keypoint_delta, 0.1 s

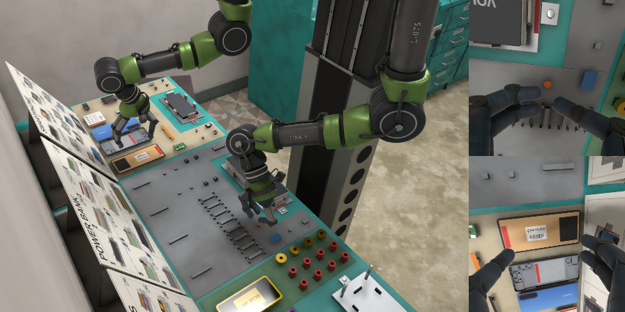R -295 778 945, -12 99 -9, -82 -15 -56, 84, tips 0 -51 146, 12 51 146, -12 51 147. L 74 831 674, 0 100 -1, 57 -1 -82, 14, tips 0 16 130, 12 -15 131, -12 -15 131. Base. Camera 1670, 1 67 74, 100 -2 0

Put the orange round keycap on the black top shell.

R496499502495499498503500503t500501500i500500500m500500500 L500504501502501498498501506t500501500i500500500m500500500 B500500500
